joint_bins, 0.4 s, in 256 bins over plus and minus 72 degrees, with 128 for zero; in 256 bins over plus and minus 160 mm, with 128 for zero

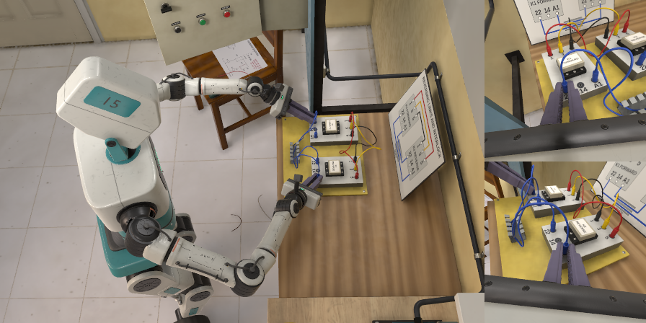R joints 65 38 -90 85 -136 18 31, 648 -72 60, 64 54 -54, 64 -77 -1, 10. L joints 51 31 -53 60 -99 31 -31, 733 178 61, 68 -49 -54, -58 -82 0, 11. Torso joints 361. Base. Camera 252 -933 1708, 9 53 -84, 94 -32 -11

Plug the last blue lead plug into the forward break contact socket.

128 128 128 128 128 128 128 43 128 128 128 128 128 128 128 51 128 128 128 128
